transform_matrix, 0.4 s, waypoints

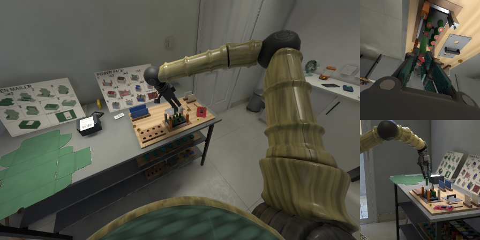R 723 -171 191, 11 -49 -87, 98 22 0, 16. Camera 130 -24 618, 71 -21 -67, -28 -96 0
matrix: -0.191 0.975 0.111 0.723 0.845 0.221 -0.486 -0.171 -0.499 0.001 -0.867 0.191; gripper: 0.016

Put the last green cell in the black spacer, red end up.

matrix: -0.190 0.975 0.114 0.735 0.844 0.222 -0.489 -0.200 -0.502 0.003 -0.865 0.129; gripper: 0.000
